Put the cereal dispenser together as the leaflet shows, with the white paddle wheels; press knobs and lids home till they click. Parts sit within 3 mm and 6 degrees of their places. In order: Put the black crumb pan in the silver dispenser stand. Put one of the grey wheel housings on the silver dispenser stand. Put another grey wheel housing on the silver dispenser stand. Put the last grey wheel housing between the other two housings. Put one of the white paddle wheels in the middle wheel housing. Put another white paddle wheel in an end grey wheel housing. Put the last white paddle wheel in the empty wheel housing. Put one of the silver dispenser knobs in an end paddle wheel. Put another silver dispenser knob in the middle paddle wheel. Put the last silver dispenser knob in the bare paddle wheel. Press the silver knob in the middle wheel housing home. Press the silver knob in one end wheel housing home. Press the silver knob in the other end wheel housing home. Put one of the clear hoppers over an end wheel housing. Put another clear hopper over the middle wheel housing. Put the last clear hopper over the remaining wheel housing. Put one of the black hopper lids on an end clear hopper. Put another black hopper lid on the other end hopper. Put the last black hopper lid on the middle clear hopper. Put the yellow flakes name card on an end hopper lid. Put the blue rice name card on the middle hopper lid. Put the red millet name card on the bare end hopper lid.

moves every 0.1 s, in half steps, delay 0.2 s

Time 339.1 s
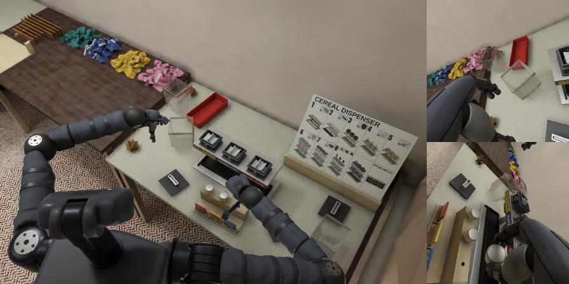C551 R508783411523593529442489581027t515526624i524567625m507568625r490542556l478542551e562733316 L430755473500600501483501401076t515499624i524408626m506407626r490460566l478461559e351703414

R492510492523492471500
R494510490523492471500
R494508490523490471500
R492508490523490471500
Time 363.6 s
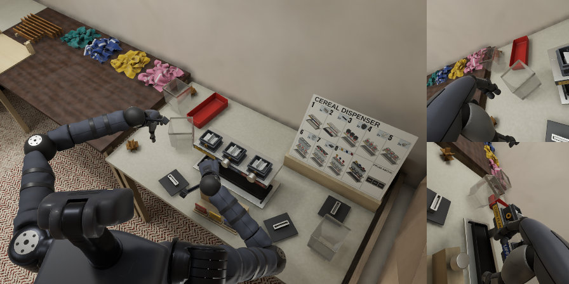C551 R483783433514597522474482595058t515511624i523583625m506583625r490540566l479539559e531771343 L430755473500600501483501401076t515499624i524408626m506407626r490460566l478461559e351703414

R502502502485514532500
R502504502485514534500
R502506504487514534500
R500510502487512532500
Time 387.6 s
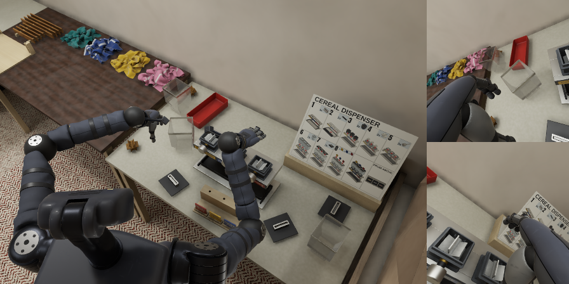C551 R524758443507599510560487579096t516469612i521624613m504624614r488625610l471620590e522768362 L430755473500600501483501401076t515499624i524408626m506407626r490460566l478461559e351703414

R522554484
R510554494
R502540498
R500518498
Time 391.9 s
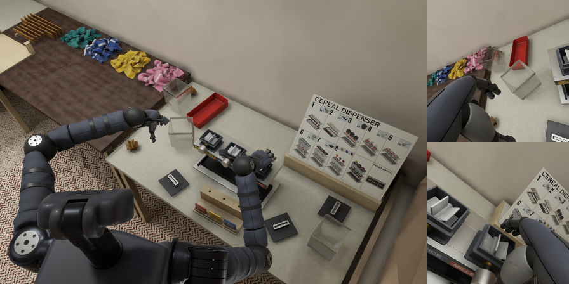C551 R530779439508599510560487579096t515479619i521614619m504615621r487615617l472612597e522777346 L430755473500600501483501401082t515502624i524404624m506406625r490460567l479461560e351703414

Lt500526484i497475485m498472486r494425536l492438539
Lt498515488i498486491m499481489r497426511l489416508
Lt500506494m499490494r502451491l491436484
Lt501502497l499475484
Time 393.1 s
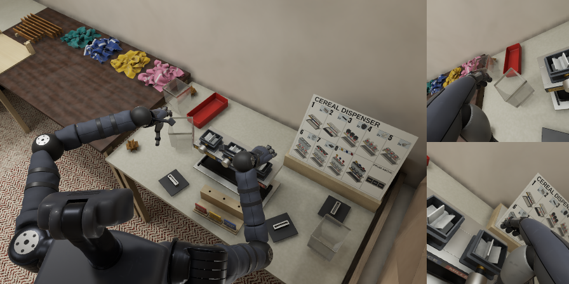C551 R530769438508599510560487579096t515479619i521614619m504615621r487615617l472612597e523773351 L445756474502600503469504405096t515530612i521377613m504376613r487375610l471379589e362706416

R521504452e521506456 L604506504508528496500t500504498i500497499m500499500e578510500
R521516448 L600512504508528496500t500500501i500499500m500500501e580518498
R517514456 L594518506506526496500t500504499i500498499m500498500
R511512470 L578532506504522496500t500502499
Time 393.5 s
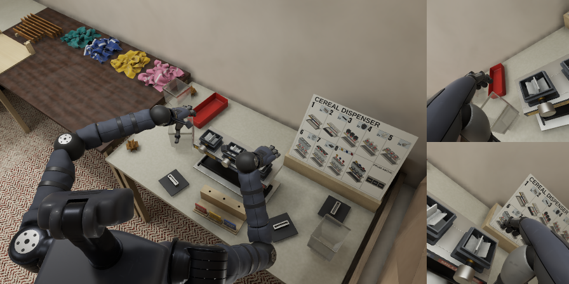C551 R533768431508599510560487579096t515479619i521614619m504615621r487615617l472612597e527774344 L465757475504600507452508413096t515528613i521378613m504377614r487375610l471379589e380708416

L552548505504514496500m500499499
L528554503504508498500
L510552502
L500536500
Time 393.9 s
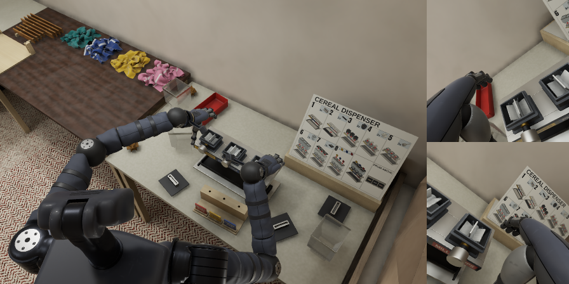C551 R535770426508599510560487579096t515479619i521614619m504615621r487615617l472612597e528775339 L480766476507599509440512421096t515530612i521377613m504376613r487375610l471379589e391715414

L500516498
hold
hold
hold
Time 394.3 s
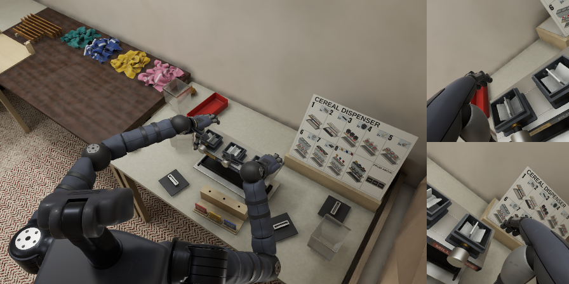C551 R535770426508599510560487579096t515479619i521614619m504615621r487615617l472612597e528775340 L480771476507599510440512421096t515531612i521377613m504376613r487375610l471379589e392718413

L498516502t500493504i500508506m500508506r500510507l501507507
L498532502498500498500t500488508i500512509m500512509r500514509l501511510
L500540500t500489507i500512508m500512508r500514509l501511509
L502536500i500514508m500512507r500513506l500511508e506514496
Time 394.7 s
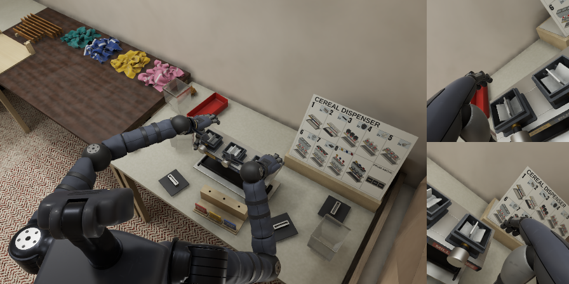C551 R535770426508599510560487579096t515479619i521614619m504615621r487615617l472612597e528775340 L480773476507599510440512421096t515527614i521380616m504380617r487380614l471383592e392720413

L500524498t500497501i500514505m500512504r500512503l500510506
Lt500497501i500512503m500512502r500512501l500509506
Lt500494503i500497499m500511500r500501500l501507504
Lt500489504m500506500
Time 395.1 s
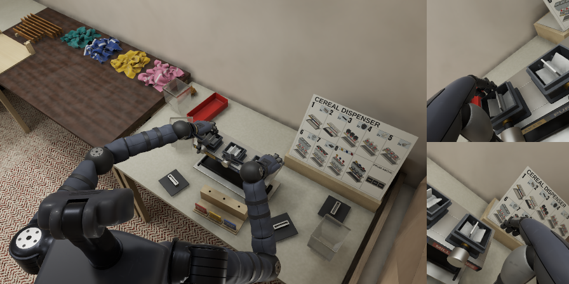C551 R535770426508599510560488579096t515479619i521614619m504615621r487615617l472612597e528775340 L481779477508599509440512421096t515517620i521397624m504397625r487398621l472399604e393722413

Lt500489504m500501501l500501501
Lt500498500i500508503m500502501r500502501l500501500
Lt500484502i500517505m500509501r500504501
Lt501464502i500526505m500516501r500507502
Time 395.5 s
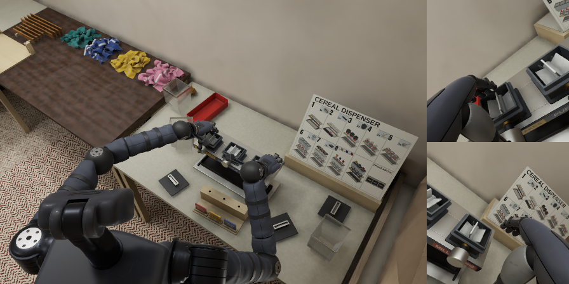C551 R535769426508599510560487579096t515479619i521614619m504615621r487615617l472612597e528775340 L481779476508599509440512421096t515512623i521392623m504396625r487396621l472403606e393722413

L498504500t502449499i499532504m500520500r500508502
hold
Lt502442499i499536499m501524498l499502501
hold
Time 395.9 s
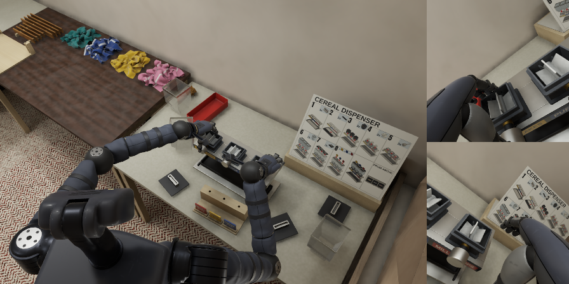C551 R535770426508599510560487579096t515479619i521614619m504615621r487615617l472612597e528775340 L481779476508599509440512421096t515510623i521398625m504399625r487398622l473406607e393721413

hold
Li499532500m500522499
hold
hold
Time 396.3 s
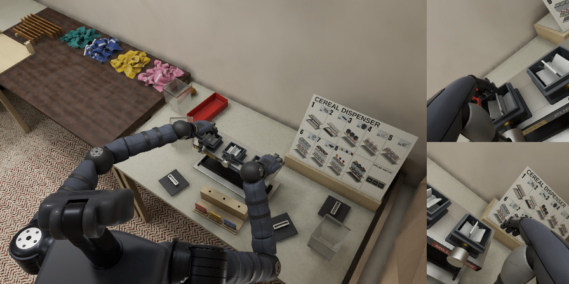C551 R535770426508599510560487579096t515479619i521614619m504615621r487615617l472612597e528775340 L481778477508599509440512421096t515511623i521401625m504400625r487399623l472408608e393721413

Lt502452502i500525501m500518500r500504500
L496508498500498500500t500482504i500510502m500507501r500501500
Lt500501500i500499500m500499500r500499500l500499500
Lt500502499i500498500m500498500r500498501l500498499
L498506500t500503498i500498500m500497500r500497500l500497499
L498502500t500504497i500498500m500497500r500497499l500495498
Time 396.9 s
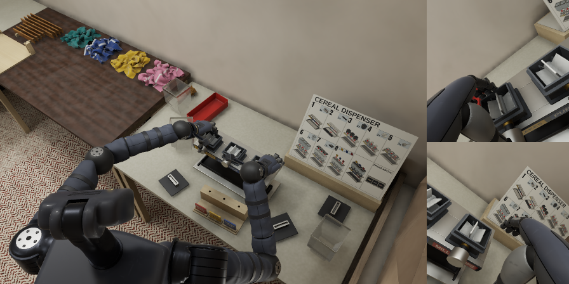C551 R535770426508599510560487579096t515479619i521614619m504615621r487615617l472612597e528775340 L481779476508599510440512421096t515513623i521398624m504398624r487397622l472408608e393721413

Lt500509495i500488494m500487495r500490494l499485492
Li500488494m500487495r500490494l500482490
Lt500503499i500491496m500492497r500493497
Li500499500m500499500
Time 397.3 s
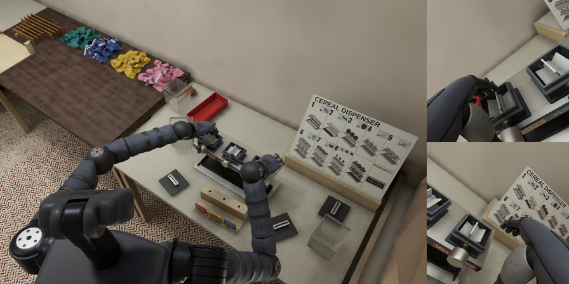C551 R535770426508599510560487579096t515479619i521614619m504615621r487615617l472612597e528775340 L480779476508599509440512421096t515521618i521386620m504386621r487388618l472397603e393722413

R502500498t500498499i500503498m500504497r500504498l500503497 L500496500i500502501m500502501
R508500492498494500500t500496497i500504497r500505497l500504496 L500482500i500503501
R518500482498486500500 L500468500
R531500471498476500500 L500458500
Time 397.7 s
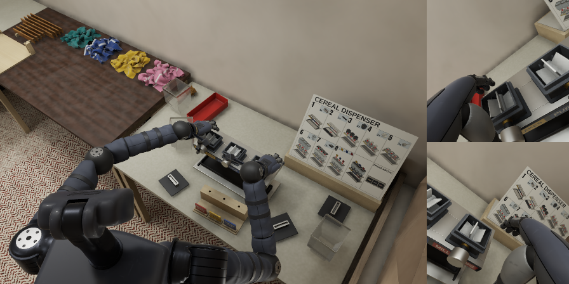C551 R536770425508599509559488580096t515478618i521616618m504618619r487618615l472613596e528775339 L480778476508599509440512421096t515521619i521386620m504385621r487385618l472390598e393721413

R541500461496470500500 L500460498
R547500457496466500500 L500476498
R549500457496464500500 L500492500
R549500457496464500500
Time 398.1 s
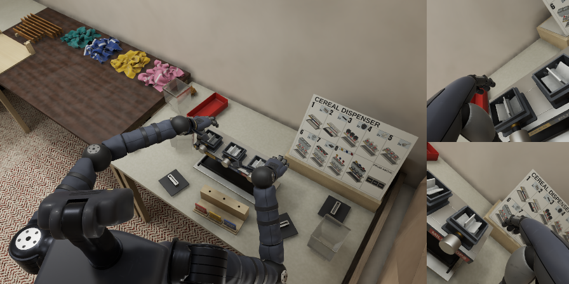C551 R544770418506599508541490591096t515476616i521618616m504619618r487620614l472613596e535773328 L481770476508599509440512421096t515520619i521387620m504386621r487385618l472390598e392717414

R549498457498464500500
R549498455498464500500
R549498455496464500500
R549500455496464500500
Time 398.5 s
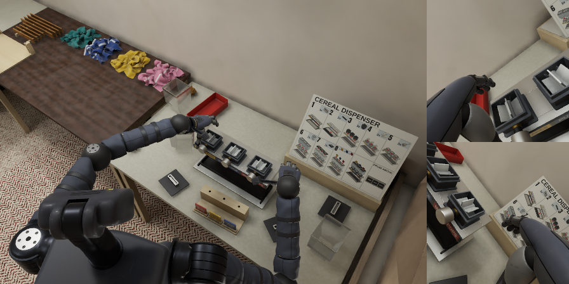C551 R553770409504600508518491598096t515476616i521618616m504619618r487620614l472613596e540769317 L480770476508599509440512421096t515520619i521387620m504386621r487385618l472390598e392717414

R549500457496464500500
R549500457496464500500
R549500457496464500500
R549502455496464500500
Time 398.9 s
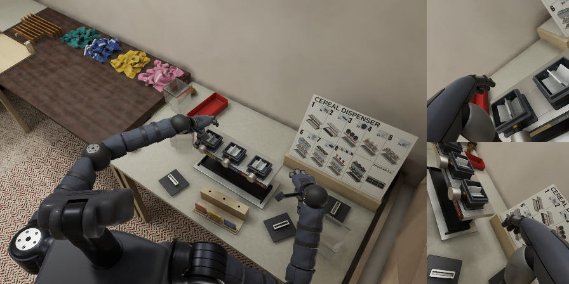C551 R564769400502600506491494599096t515476616i521618616m504619618r487620614l472613596e544764311 L480770476508599509440512421096t515520619i521387620m504386621r487385618l472390598e392717414

R549502455496462500500
R549502457496462500500
R549502457496464498500
R547506457496464498500
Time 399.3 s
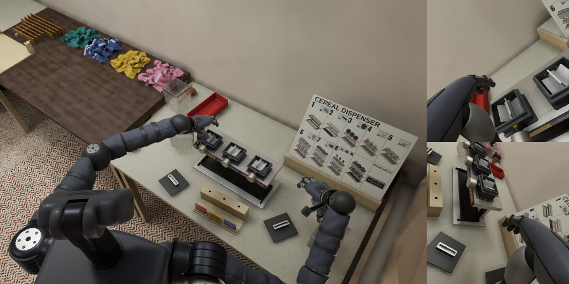C551 R576770389500600504461497592096t515476616i521618616m504619618r487620614l472613595e549758309 L480770476508599509440512421096t515520619i521387620m504386621r487385618l472390598e392717414

R547508457496464500500e526458497
R549512457498464500500e528450493
R547520459498466498500e524456497
R537536465496472498500e516472502
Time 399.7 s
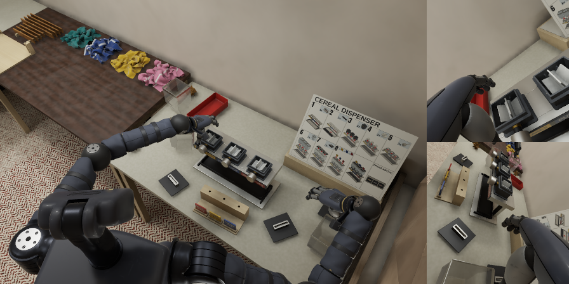C551 R585771381500600502441498580096t515476616i521618616m504619618r487620614l472614595e554749308 L480770476508599509440512421096t515520619i521387620m504386621r487385618l472390598e392717414

R527546475498480500500
R514550486498488500500
R506544496
R500526500
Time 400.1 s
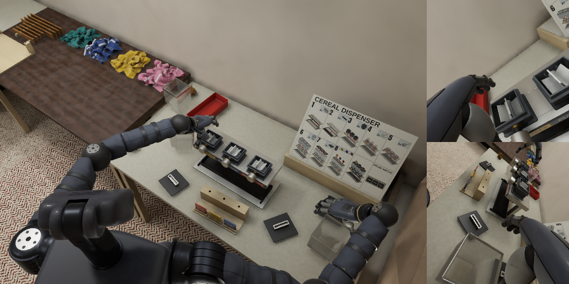C551 R592781374500600500426499567096t515476616i521618616m504619618r487620614l472614595e556746309 L481770476508599509440512421096t515520619i521387620m504386621r487385618l472390598e392717414

hold
R498500500
hold
R500504500t500501501i500497502m500495503r500495503l500495504
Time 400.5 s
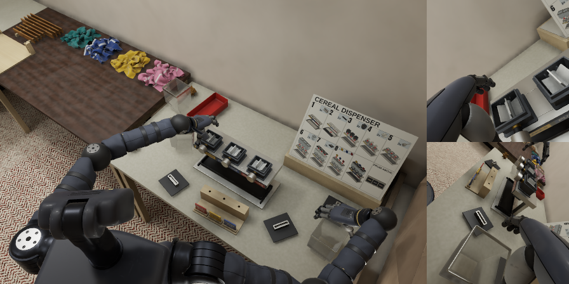C551 R592784374500600500426500567096t515476616i521618616m504619618r487620614l472614595e556747309 L480770476508599509440512421096t515520619i521387620m504386621r487385618l472390598e392717414

R500516502t500505503i500496503m500494504
R498530502m500494503r500495503l500492506
R498538502i500496503m500494503r500496503l500492505
R500536500t500502501i500495503m500495503r500496503
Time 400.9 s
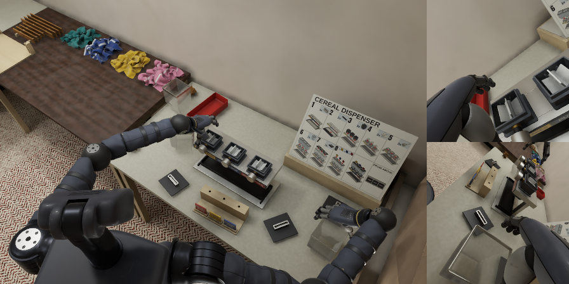C551 R592786374500600500426500567096t515478617i521615618m504614621r487615616l473608599e555748310 L480770476508599509440512421096t515520619i521387620m504386621r487385618l472390598e392717414

R500522500t500502501i500495503m500496503r500495503
Rt500502502i500494504m500495502r500494503
Rt500504503i500495503m500494501r500494502
Rt500505503i500495502m500495500r500495501l499504498
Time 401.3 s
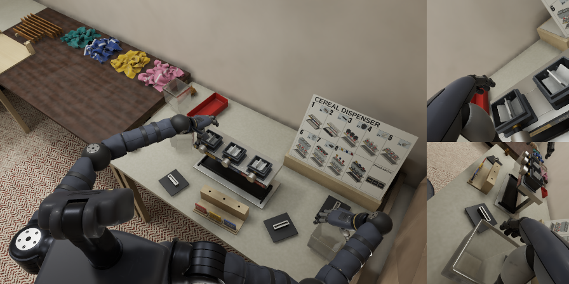C551 R592793374500600500426500567096t515482620i521609622m504607625r487609620l472602604e554750310 L481770476508599509440512421096t515520619i521387620m504386621r487385618l472390598e392717414

Rt500506503i500496502m500495500r500495500
Rt500507502i500497501m501500500r500495500
Rm500501500r500495500
Rt500503501i500496501m500498500r500494500l500499500
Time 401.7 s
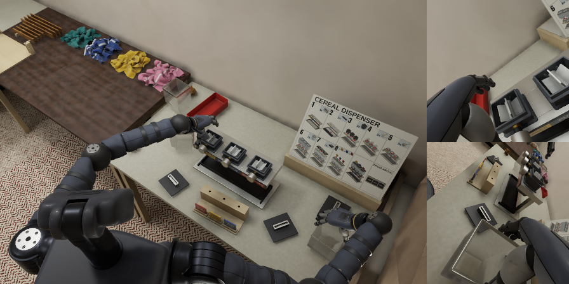C551 R592792374500600500426500567096t515487623i521604625m504602625r487603621l472605602e554750310 L480770476508599509440512421096t515520619i521387620m504386621r487385618l472390598e392717414

Rt500511503i500491503m500495501r500497501
Rt500520504i500488503m500493501r500496501
Rt500524504i500488502l500502499
Rt500525504i500486502m500492500r501497501
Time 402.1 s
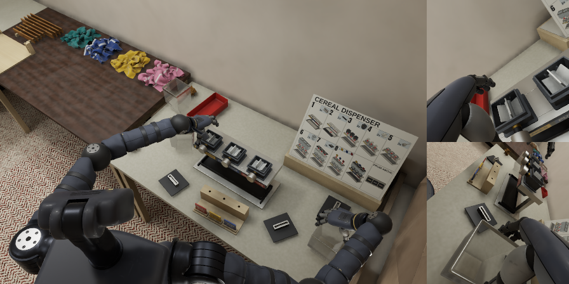C551 R592792374500600500426500567096t515489623i521602625m504601626r487600622l472604602e554750310 L480770476508599509440512421096t515520619i521387620m504386621r487385618l472390598e392717414

R500498498i500485502
R498482498i500486502
R498460502500502500500i500487502m500492500
R494432508500506500500
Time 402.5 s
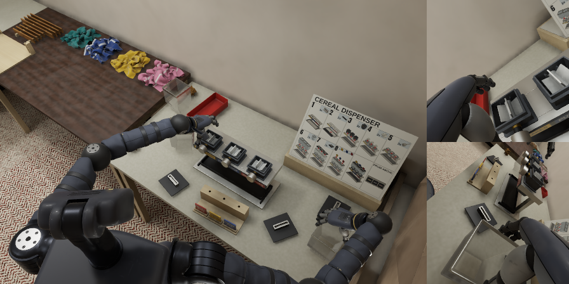C551 R592792374500600500426500567096t515489623i521600625m504600625r488601622l472606601e555749310 L480770476508599509440512421096t515520619i521387620m504386621r487385618l472390598e392717414

R484414518500512500500
R467410533502522500500
R457416547502530500500
R451426553502536500500
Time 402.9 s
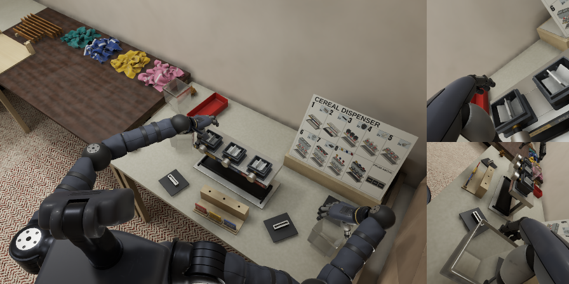C551 R589775378500600500433500574096t515489623i521600625m504600625r488601622l472606601e556747309 L481770476508599509440512421096t515520619i521387620m504386621r487385618l472390598e392717414

R449434555502538500500
R447440555502538502500
R447442557502538502500
R449442557502538500500
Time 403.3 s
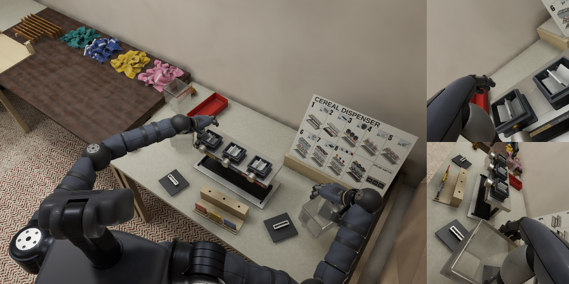C551 R580762388501600501452500588096t515489623i521600625m504600625r488601622l472606601e555748310 L481770476508599509440512421096t515520619i521387620m504386621r487385618l472390598e392717414

R449444557502538500500
R447446555504536500500
R447448555504536502500e520456516
R447448555502538502500e526440521
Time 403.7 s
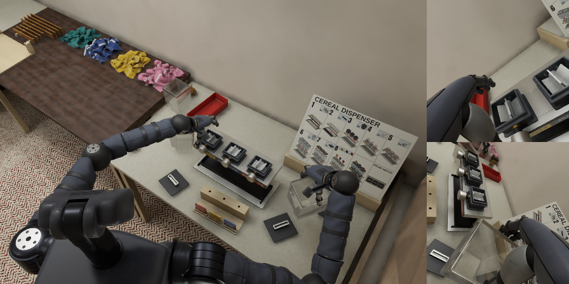C551 R567749402502600502481498598096t515489623i521600625m504600625r488601622l472606601e558744314 L481770476508599509440512421096t515520619i521387620m504386621r487385618l472390598e392717414

R447448555502538500500
R453456551504534500500
R461464543504528502500e513444530
R463468539502528502500e499494560
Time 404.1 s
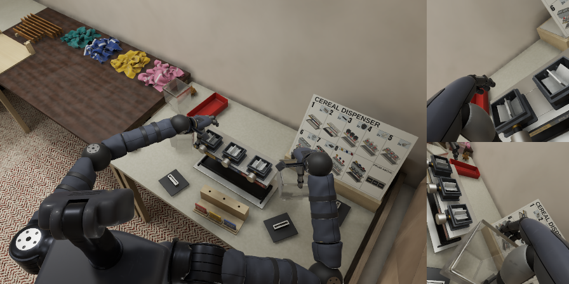C551 R556739414502600503508497600096t515489623i521600625m504600625r488601622l472606601e563729318 L480770476508599509440512421096t515520619i521387620m504386621r487385618l472390598e392717414

R457464547502532502500e486526596
R447462559502534500500e477524614
R443460563502536500500
R441464561504536500500
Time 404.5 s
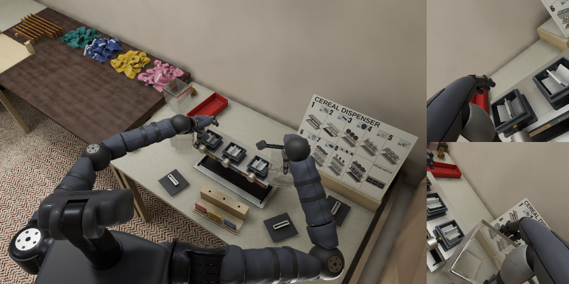C551 R547732424502600503530496595096t515489623i521600625m504600625r488601622l472606601e561730336 L481770476508599509440512421096t515520619i521387620m504386621r487385618l472390598e392717414

R443476557504536500500
R451490549502532500500e462494581
R463510537502524500500e473498549
R475530525502516500500e483508524
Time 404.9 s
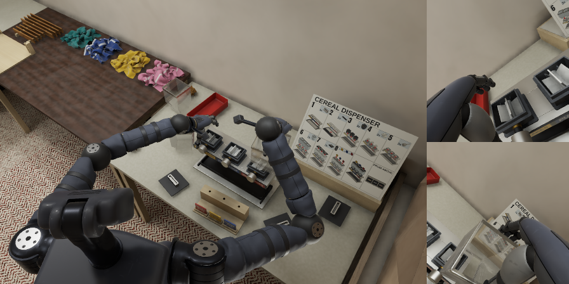C551 R537727435503600505552495585096t515489623i521600625m504600625r488601622l472606601e553730358 L480770476508599509440512421096t515520619i521387620m504386621r487385618l472390598e392717414

R488542512
R496540502
R500524498
hold
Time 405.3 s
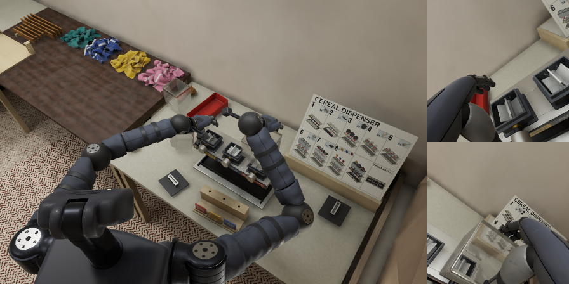C551 R532734440503600505560494580096t515489623i521600625m504600625r488601622l472606601e551733360 L480771477508599509440512421096t515520619i521387620m504386621r487385618l472390598e392717414

hold
hold
hold
hold
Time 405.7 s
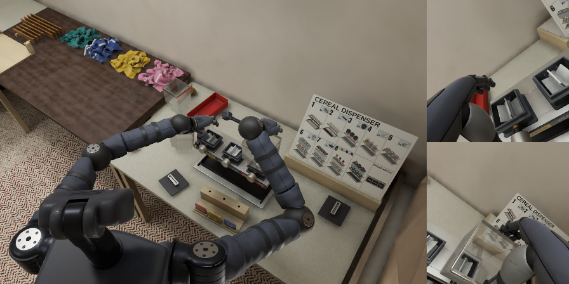C551 R532736440503600505560494580096t515489623i521600625m504600625r488601622l472606601e551733360 L480770476508599509440512421096t515520619i521387620m504386621r487385618l472390598e392717414

R502500496498502500500
R502500496496502500500
R502502496498500502500
R504504494502500502500
R504504494
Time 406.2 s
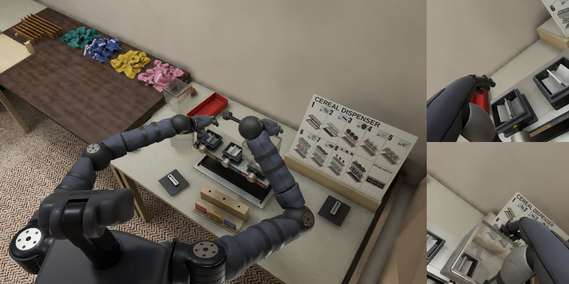C551 R533737439503600503561495579096t515489623i521600625m504600625r488601622l472606601e551733360 L480770476508599509440512421096t515520619i521387620m504386621r487385618l472390598e392717414

R500504498
R498502506
R498500510
R498500512498500500500
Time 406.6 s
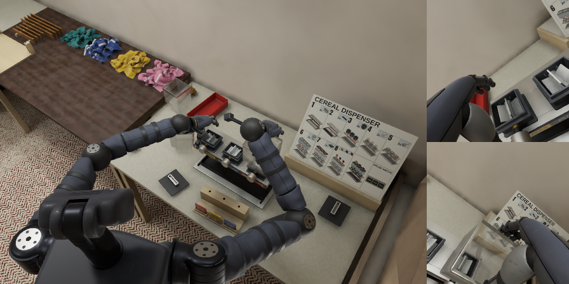C551 R533738439502600504561495579096t515489623i521600625m504600625r488601622l472606601e551734358 L481770476508599509440512421096t515520619i521387620m504386621r487385618l472390598e392717414

R500500512496500502500t499524504r500498500
R500500512494500502500
R502500510492500500500
R500502510492500500500
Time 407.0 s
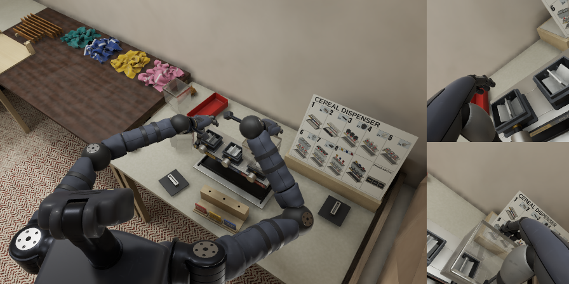C551 R533738442501600501561498579096t515489623i521600625m504600625r487601622l472606601e550734361 L480770476508599509440512421096t515520619i521387620m504386621r487385618l472390598e392717414

R500504510494500500500
R500506502496500500500
R502508496
R500508496
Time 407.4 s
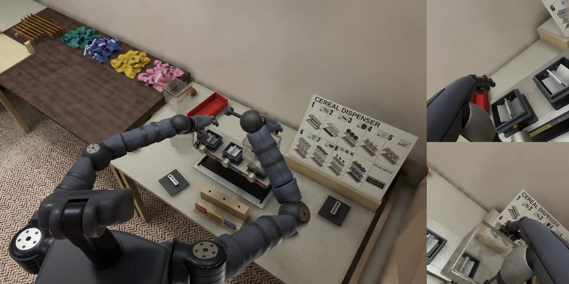C551 R533739443501600496561502579096t515489623i521600625m504600625r487601622l472606601e548733364 L480770476508599509440512421096t515520619i521387620m504386621r487385618l472390598e392717414

R500508498
hold
hold
hold
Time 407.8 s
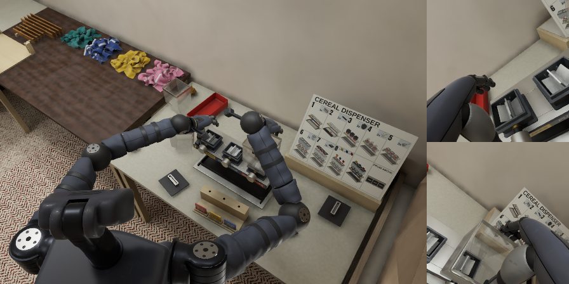C551 R533741443501600496561502579096t515489623i521600625m504600625r487601622l472606601e548734363 L480770476508599509440512421096t515520619i521387620m504386621r487385618l472390598e392717414

Rt500520504i500489502m500493501
R500504500t500508502i500496501m500497500r500499500
R498502500t500499500i500501500m500501500r500501500
R498500500t500499500i500502500m500502500r500502500l500502499
Rt500498499i500503500m500503500r500503500l500504498
Rt500497499i500503499m500504500r500504500l500505497
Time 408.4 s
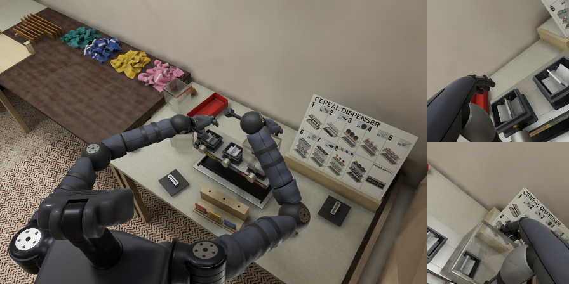C551 R533741443501600496561502579096t514487623i521603625m504602625r487602622l471607600e548734363 L480770476508599509440512421096t515520619i521387620m504386621r487385618l472390598e392717414

Rt500491495i500510495m500510496r500510496l500508494
Rt501494496i500509495
Rt501498498i500510494r500506497l500502498
Ri500505497l500498502
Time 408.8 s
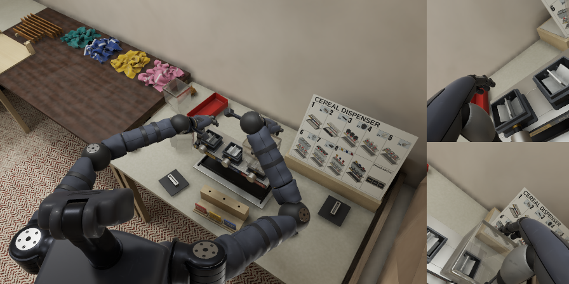C551 R533741443501600496561502579096t515479618i521610623m504612622r487612618l472614595e548734363 L480770476508599509440512421096t515520619i521387620m504386621r487385618l472390598e392717414

Ri500501498l500497502
Ri500499500
R500496500l500499501 Lt500501499i500498499m500498499r500498498l499497497
R500480500 L484500494500496500500t499504497i500495497m500496497r500495496l500495496
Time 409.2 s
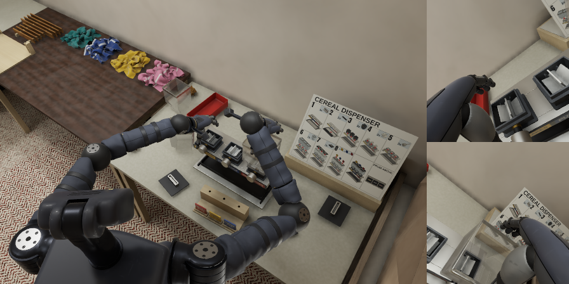C551 R533741443501600496561502579096t515482620i521612620m504613621r487613618l472611598e548734363 L480770476508599509440512421096t515520619i521387620m504386621r487385618l472390598e392717414

R500460500 L462502489498490500500t498504497m500496497
R498432498e504452516 L434504483498482500500l500496496e432488514
R496410500e510422514 L413508474498476500500t501501499i500499499e412486514
R498412498e510422510 L399508468496472500500e404490508
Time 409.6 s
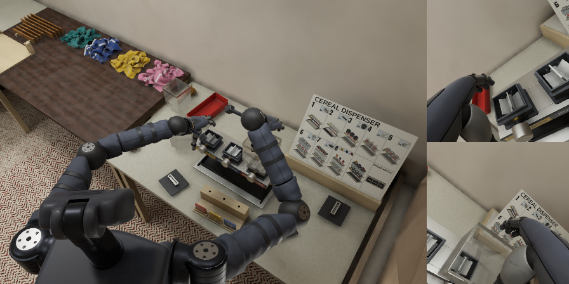C551 R533731443501600496561502579096t515481619i521612620m504613621r487613618l472610598e548729365 L471771474507599509448511415096t513524616i521382617m504381618r487380614l473386595e383716415

R500432498e506440506 L395508468496470502500e410496502
R500464498e502466504 L395510468496470502500e412498496
R502488500 L395512468494470502500l499497497e412500490
L393510470494470502500e416498486
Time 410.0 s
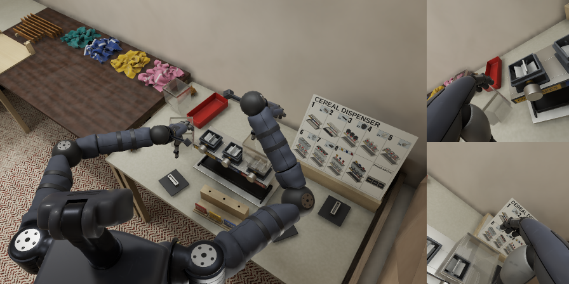C551 R533719443501600496561502579096t515481619i521612620m504613621r487613618l472610598e550716367 L451773467505599509465510407096t515524616i521382616m504381618r487380614l473387596e363715416

L393510468496470502500e420498482
L393510468496470502500e422500478
L395510468494470502500e425502474
L393512468494470502500e427502470
